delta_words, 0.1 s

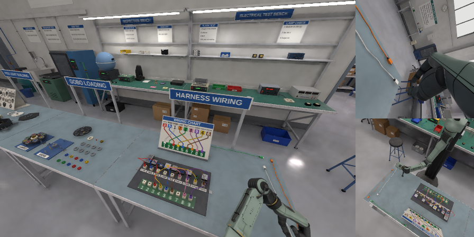R 530 761 191, 8 80 -59, 95 -25 -21, 4, tips 20 40 149, 21 73 151, 7 53 89, -13 49 80. Base. Head 22 32. Camera 1675, 0 53 85, 100 0 0

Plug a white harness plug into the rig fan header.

R right 30 down 11 near 9 tipnear 6 cw 1 tipleft 5 open 1t500499500i500500500m500500500r500500500 E500500
